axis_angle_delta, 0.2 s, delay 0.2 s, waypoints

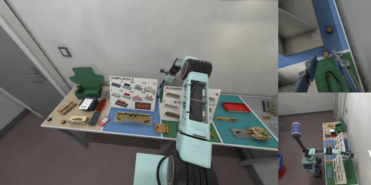R 678 -4 126, 0 31 -95, 100 -3 -1, 45. Base. Head 6 46. Camera 0 143 747, 69 7 -72, 10 -100 0

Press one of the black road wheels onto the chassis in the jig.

position: -0.1 0.0 -4.2; rotation: -0.13 -0.80 -0.59 0.2
base: 0.0 0.0 0.0
